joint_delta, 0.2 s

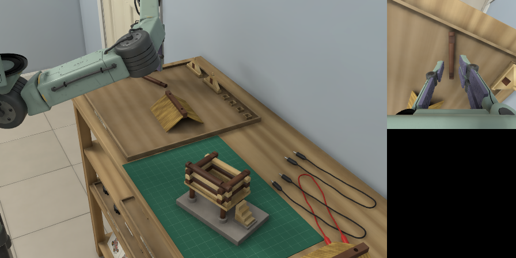R joints 28 109 -85 93 -71 94 -45, 712 188 63, 0 -1 -100, 93 37 -1, 32. Torso joints 590. Base. Camera 159 -1139 779, 39 73 -56, 88 -47 1

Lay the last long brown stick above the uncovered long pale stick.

R502497499503496495500500 B500500500
